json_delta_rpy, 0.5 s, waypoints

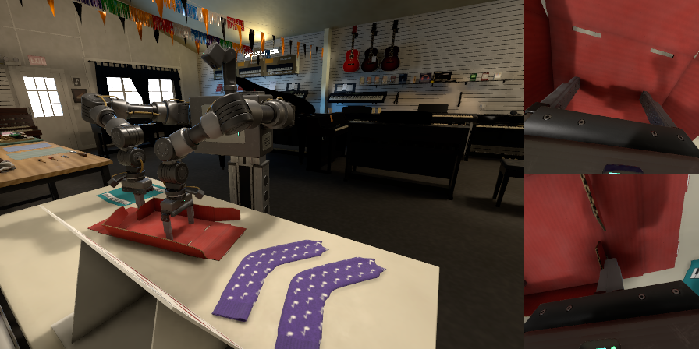R 466 -195 842, 0 0 -100, 4 -100 0, 0. L 500 24 815, 0 0 -100, 100 4 0, 108. Base. Camera 1098 591 1254, -88 -37 -30, -38 92 -2

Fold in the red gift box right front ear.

{"right": {"position": {"x": -18.0, "y": 43.9, "z": -1.1}, "rotation": {"roll": 0.1, "pitch": 0.0, "yaw": 0.0}}, "left": {"position": {"x": 0.1, "y": 0.9, "z": -11.1}, "rotation": {"roll": 0.2, "pitch": -0.1, "yaw": 0.0}}}
